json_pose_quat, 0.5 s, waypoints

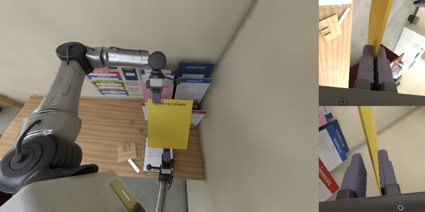R 273 46 304, 55 45 71, -55 -45 71, 20. L 395 229 513, -55 -45 -71, -55 -45 71, 3. Base. Head 42 62. Camera 208 43 951, 35 31 -88, 67 -74 0
{"right": {"position": [0.273, 0.046, 0.304], "rotation": [0.395, 0.163, 0.346, 0.836], "gripper": 0.020}, "left": {"position": [0.395, 0.229, 0.513], "rotation": [0.345, 0.834, -0.397, -0.165], "gripper": 0.003}, "base": [0.000, 0.000, 0.000], "head": [0.732, 1.081]}

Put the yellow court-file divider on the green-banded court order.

{"right": {"position": [0.292, 0.061, 0.328]}, "left": {"position": [0.395, 0.229, 0.514], "rotation": [0.347, 0.833, -0.397, -0.165], "gripper": 0.000}}
